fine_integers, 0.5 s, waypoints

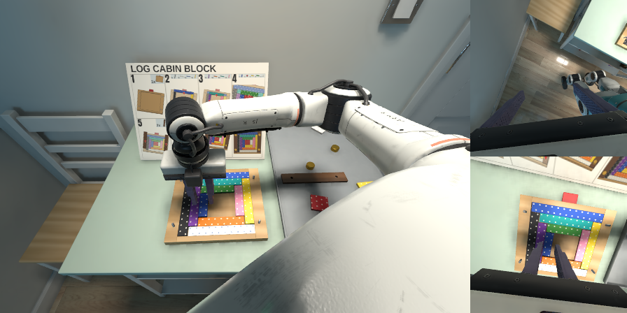R 411 -130 52, 0 0 -100, -52 -85 0, 31. L 260 402 307, 0 0 -100, 0 -100 0, 128. Base. Head -34 48. Camera 135 -44 524, 55 -38 -74, -56 -83 0
41148,-13046,5160,30246,-8462,70,3130,25959,40220,30683,31407,37,29,12800,0,0,0,-5996,8370

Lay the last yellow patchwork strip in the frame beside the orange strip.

37505,-20532,7849,31144,-4104,18,3130,25951,40205,30690,31408,38,30,12800,-2,1,0,-5979,8371
